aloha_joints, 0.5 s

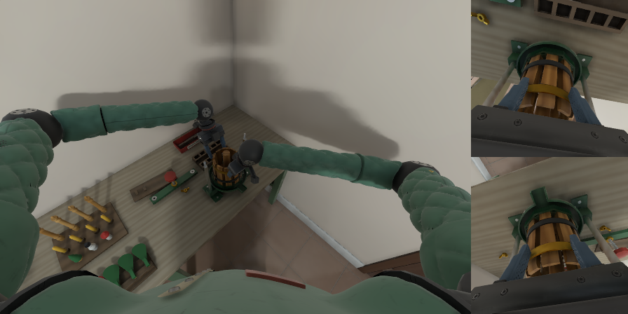R joints 50 37 -81 122 41 -77 42, 593 -4 179, 27 23 -93, -65 76 0, 70. L joints 71 38 -94 98 94 -72 -82, 697 86 180, -28 -24 -93, 65 -76 -1, 71. Torso joints 850. Base. Head 0 52. Camera 139 1 862, 61 0 -79, 0 -100 0
[1.233, 0.664, -1.646, 1.709, 1.638, -1.265, -1.439, 0.64, 0.870, 0.653, -1.406, 2.132, 0.709, -1.346, 0.727, 0.63, 0.850, 0.000, 0.000, 0.000, 0.001, 0.906]

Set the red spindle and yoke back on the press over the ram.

[1.231, 0.724, -1.633, 1.758, 1.613, -1.216, -1.289, 0.63, 0.904, 0.671, -1.370, 2.200, 0.764, -1.406, 0.742, 0.62, 0.851, 0.000, 0.000, 0.001, 0.000, 0.904]
